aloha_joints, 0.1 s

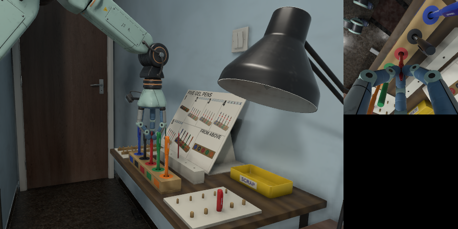R joints 1 16 95 0 58 4, 480 -11 131, -1 0 -100, 99 -10 -1, 4, tips 0 -9 146, 9 6 146, -9 5 146. Torso joints 155. Base. Camera 31 -698 309, 60 79 -13, 79 -61 2
[0.024, 0.285, 1.652, 0.007, 1.014, 0.076, 0.03, 0.000, -0.009, 0.146, 0.009, 0.006, 0.146, -0.009, 0.005, 0.146, 0.155, 0.000, 0.000, 0.000]

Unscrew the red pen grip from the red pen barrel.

[0.026, 0.288, 1.648, 0.012, 1.021, -0.400, 0.00, 0.000, 0.000, 0.141, -0.004, -0.003, 0.137, 0.004, 0.001, 0.139, 0.155, 0.000, 0.000, 0.000]
